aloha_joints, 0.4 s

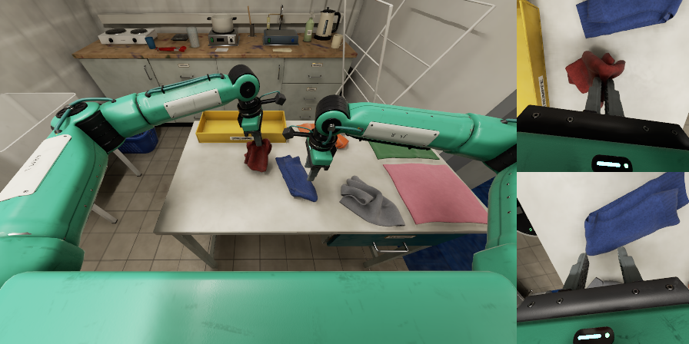R joints 88 46 -89 121 -92 90 -13, 481 -169 985, 1 0 -100, 100 -3 1, 44. L joints 86 22 -82 94 88 -85 -25, 596 -4 1012, 3 -20 -98, -99 11 -5, 7. Torso joints 641. Base. Head 0 52. Camera 131 -1 1425, 62 0 -79, 0 -100 0
[1.498, 0.380, -1.430, 1.634, 1.542, -1.488, -0.442, 0.06, 1.544, 0.798, -1.557, 2.120, -1.603, 1.570, -0.219, 0.40, 0.641, 0.000, 0.000, 0.000, -0.001, 0.901]

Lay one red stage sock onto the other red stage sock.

[1.470, 0.414, -1.469, 1.768, 1.449, -1.457, -0.381, 0.05, 1.544, 0.798, -1.557, 2.120, -1.604, 1.570, -0.219, 0.40, 0.641, 0.000, 0.000, 0.000, 0.000, 0.901]
